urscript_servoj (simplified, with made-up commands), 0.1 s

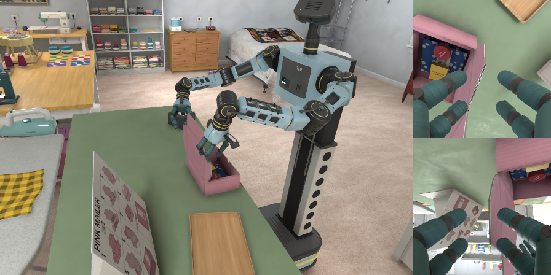R joints 48 37 -45 75 99 -56 -145, 619 -115 1041, 32 78 -54, -92 40 2, 31, tips 18 -24 131, 19 24 131, -19 24 131, -19 -24 131. L joints 76 31 -56 55 79 -94 -140, 629 232 1094, 9 -29 -95, 94 35 -2, 31, tips 19 24 131, 19 -24 131, -19 -24 131, -19 24 131. Torso joints 799. Base. Camera 1009 1032 1655, -36 -79 -49, -92 39 4
right: servoj([0.8461, 0.6462, -0.7929, 1.3078, 1.7360, -0.9857, -2.5313])
right: rq_move(184)
right: set_thumb([0.018, -0.024, 0.131])
right: set_index([0.019, 0.024, 0.131])
right: set_middle([-0.019, 0.024, 0.131])
right: set_ring([-0.019, -0.024, 0.131])
left: servoj([1.3292, 0.5456, -0.9750, 0.9599, 1.3739, -1.6344, -2.4455])
left: rq_move(184)
left: set_thumb([0.019, 0.024, 0.131])
left: set_index([0.019, -0.024, 0.131])
left: set_middle([-0.019, -0.024, 0.131])
left: set_ring([-0.019, 0.024, 0.131])
set_torso([0.799])
set_base([0.000, 0.000, 0.0000])

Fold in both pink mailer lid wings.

right: servoj([0.8465, 0.6455, -0.7936, 1.3068, 1.7345, -0.9840, -2.5301])
right: rq_move(182)
left: servoj([1.3302, 0.5432, -0.9758, 0.9559, 1.3728, -1.6337, -2.4488])
left: rq_move(185)
